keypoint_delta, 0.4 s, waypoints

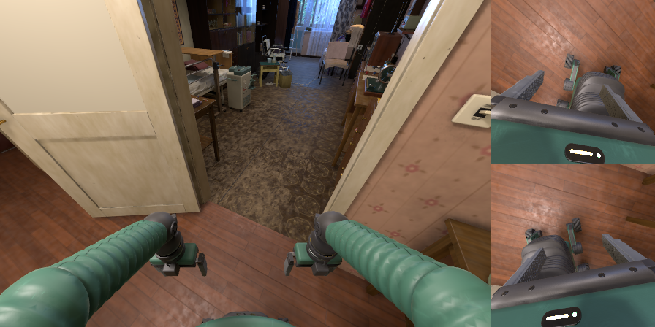R 190 623 197, 0 100 0, 100 0 0, 110. L -190 623 196, 0 100 0, 100 0 0, 110. Base. Head 0 41. Camera 1359, 0 66 75, 100 0 0

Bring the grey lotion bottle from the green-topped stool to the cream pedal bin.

R499500499501500501501499501 L499500499501500501501500501 B557500507 E501500
